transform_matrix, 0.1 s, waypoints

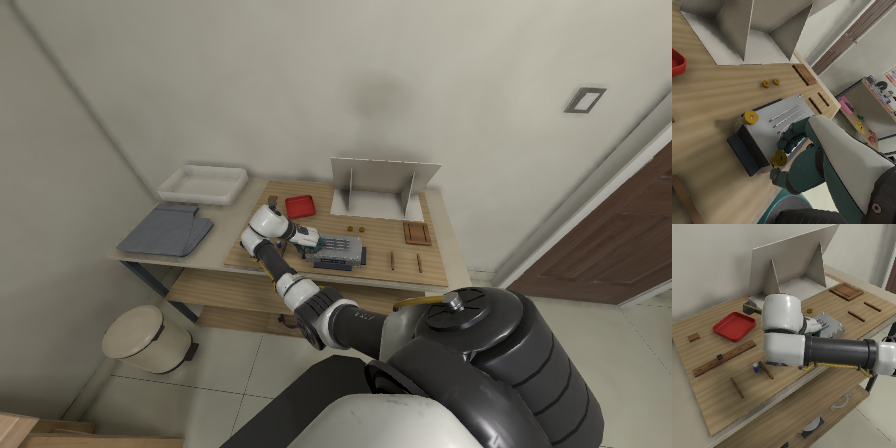R 501 -290 80, 0 0 -100, -36 -93 0, 31, tips 15 24 125, 24 70 125, 7 70 125, -10 40 66, -21 39 60. Base. Head -39 45. Camera 59 -54 719, 54 -44 -72, -63 -78 0
matrix: 0.934 -0.357 0.002 0.501 -0.357 -0.934 -0.003 -0.290 0.003 0.001 -1.000 0.080; gripper: 0.031; thumb: 0.015 0.024 0.125; index: 0.024 0.070 0.125; middle: 0.007 0.070 0.125; ring: -0.010 0.040 0.066; little: -0.021 0.039 0.060
base: 0.000 0.000 0.000
head: -0.681 0.792

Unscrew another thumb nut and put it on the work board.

matrix: 0.937 -0.348 0.000 0.502 -0.348 -0.937 0.004 -0.290 -0.002 -0.003 -1.000 0.080; gripper: 0.028; thumb: 0.015 0.027 0.125; index: 0.024 0.068 0.125; middle: 0.007 0.068 0.125; ring: -0.010 0.040 0.065
base: 0.000 0.000 -0.001
head: -0.675 0.791
